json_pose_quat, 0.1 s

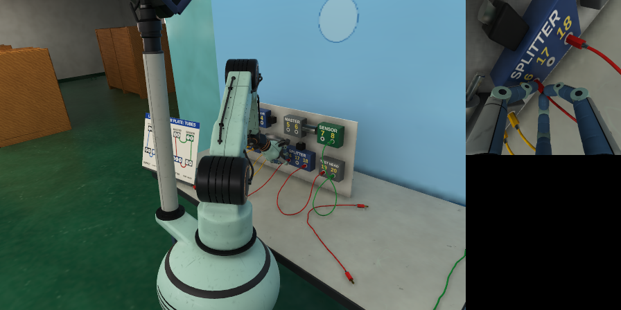R 574 299 111, 70 -12 -70, -71 -13 -69, 9, tips 0 -19 146, 8 5 142, -8 6 142. Base. Camera -413 -542 738, 57 71 -41, 75 -65 -7
{"arm": {"position": [0.574, 0.299, 0.111], "rotation": [0.210, -0.677, 0.626, -0.326], "gripper": 0.009, "thumb": [0.000, -0.019, 0.146], "index": [0.008, 0.005, 0.142], "middle": [-0.008, 0.006, 0.142]}, "base": [0.000, 0.000, 0.000]}

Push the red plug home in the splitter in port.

{"arm": {"position": [0.574, 0.298, 0.110], "rotation": [0.212, -0.677, 0.625, -0.327], "gripper": 0.016, "index": [-0.014, -0.005, 0.125], "middle": [0.014, -0.003, 0.126]}}
